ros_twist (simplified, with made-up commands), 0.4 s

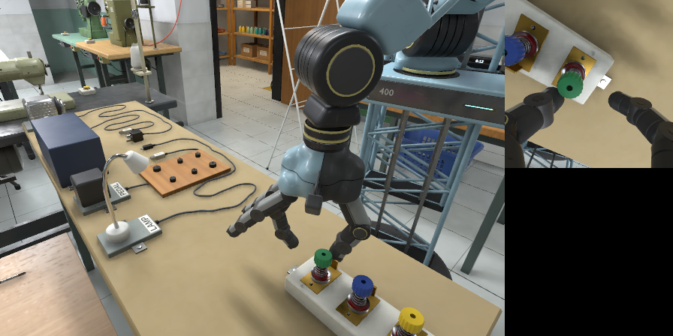R 665 11 90, 0 0 -100, 32 -95 0, 49, tips 0 -40 177, 30 124 157, 0 32 178, -30 122 160. Camera 1019 171 438, -68 -55 -49, -63 78 0

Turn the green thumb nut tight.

twist: {linear: {x: 0.016, y: 0.018, z: -0.001}, angular: {x: 0.00, y: 0.00, z: 0.00}}
gripper: {position: 0.032}
thumb: {thumb_x: 0.000, thumb_y: 0.012, thumb_z: -0.001}
index: {index_x: 0.000, index_y: 0.000, index_z: 0.000}
middle: {middle_x: 0.000, middle_y: 0.000, middle_z: 0.000}
ring: {ring_x: 0.000, ring_y: 0.000, ring_z: 0.000}
